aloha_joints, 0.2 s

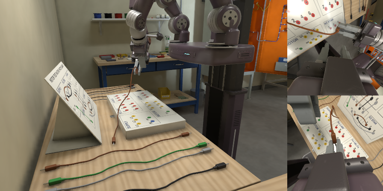R joints 9 30 31 133 -56 -54 -27, 355 -87 1017, 41 61 -68, 89 -43 14, 12. L joints -15 19 30 102 46 50 -52, 341 -12 1078, -29 -49 -82, -40 -72 57, 40. Torso joints 833. Base. Camera 635 876 1210, -29 -90 -31, -95 32 -3
[-0.256, 0.338, 0.523, 1.783, 0.811, 0.865, -0.912, 0.43, 0.165, 0.524, 0.541, 2.314, -0.976, -0.939, -0.469, 0.12, 0.833, 0.000, 0.000, 0.000]

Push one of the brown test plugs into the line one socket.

[-0.273, 0.355, 0.533, 1.771, 0.832, 0.847, -0.919, 0.43, 0.186, 0.590, 0.599, 2.317, -1.019, -1.095, -0.430, 0.00, 0.833, 0.000, 0.000, 0.000]
